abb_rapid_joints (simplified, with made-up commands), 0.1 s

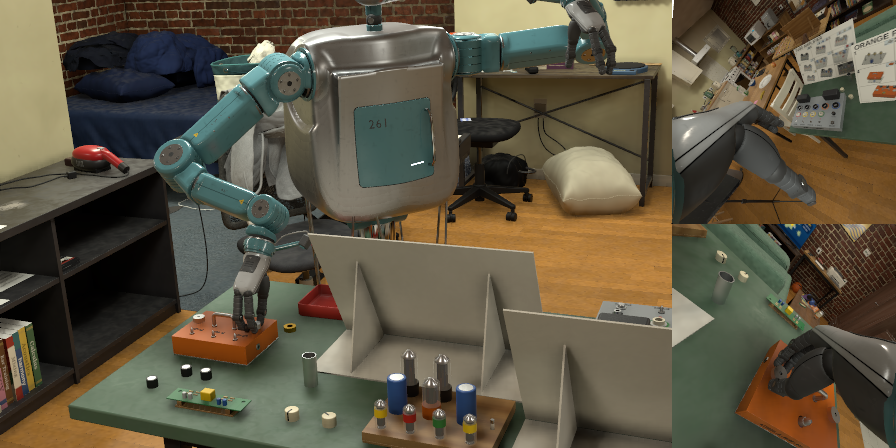R joints -4 59 -18 112 13 -76 89, 372 -456 61, 0 0 -100, 61 -79 0, 19, tips 15 31 125, 24 65 126, 6 65 126. L joints 94 66 -46 119 82 -105 47, 415 315 493, 0 0 -100, -100 0 0, 96, tips 15 12 123, 21 -106 124, 4 -106 125. Torso joints 389. Base. Camera 1996 -953 807, -88 37 -31, 41 91 -6
T_ROB_R: MoveAbsJ [-4.3,59.0,-18.1,112.5,13.1,-76.5,89.0], v10, fine, tool0;
T_ROB_R: g_MoveTo 18.8;
T_ROB_R: Set_thumb [15.4,31.0,124.9];
T_ROB_R: Set_index [24.3,64.6,125.7];
T_ROB_R: Set_middle [6.1,64.9,125.6];
T_ROB_L: MoveAbsJ [93.9,65.7,-45.8,119.2,81.9,-105.2,46.7], v10, fine, tool0;
T_ROB_L: g_MoveTo 96.0;
T_ROB_L: Set_thumb [15.2,12.0,123.1];
T_ROB_L: Set_index [21.2,-105.7,124.2];
T_ROB_L: Set_middle [4.1,-106.2,125.3];
Set_torso [389.2];
Set_base [0.0,0.0,0.0];

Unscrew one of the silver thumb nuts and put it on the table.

T_ROB_R: MoveAbsJ [-8.6,64.7,-17.6,112.9,15.4,-65.1,83.4], v300, fine, tool0;
T_ROB_R: g_MoveTo 2.4;
T_ROB_R: Set_thumb [16.4,40.0,121.9];
T_ROB_R: Set_index [23.3,59.6,123.7];
T_ROB_R: Set_middle [6.1,60.9,123.6];
T_ROB_L: MoveAbsJ [94.0,65.7,-45.8,119.3,81.9,-105.2,46.8], v10, fine, tool0;
Set_base [0.1,0.0,0.0];
